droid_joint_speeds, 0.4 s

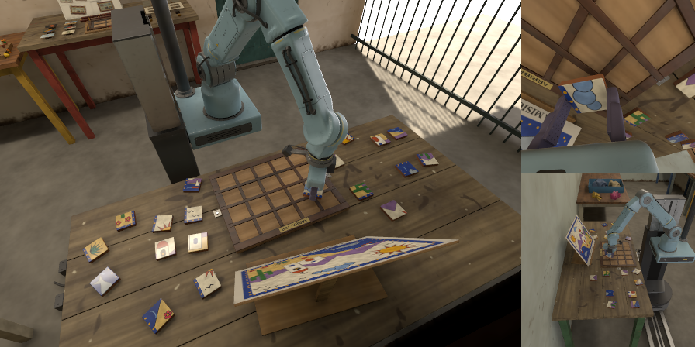R joints 79 41 6 103 -18 41 -43, 193 -497 67, 0 0 -100, 59 81 0, 51. Torso joints 530. Base. Camera -113 -899 656, 22 63 -75, 93 -37 -4

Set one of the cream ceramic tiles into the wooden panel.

[0.64, 0.08, 0.31, -0.01, -0.39, 0.00, -1.39, 0.36, 0.000, 0.000, 0.000, 0.000]
